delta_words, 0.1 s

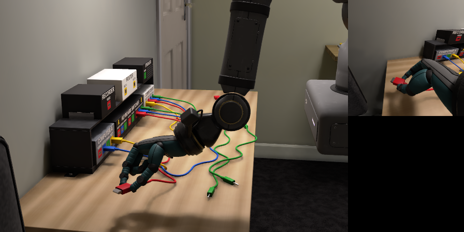R -81 340 767, -51 69 -51, -72 -2 69, 7, tips 14 25 104, 13 52 106, 6 38 53. Base. Camera 1165, 0 28 96, 100 1 0

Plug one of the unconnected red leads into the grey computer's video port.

R right 5 up 4 away 40 tipaway 1 cw 11 close 7t502518494i503482493m500500500 B500500500
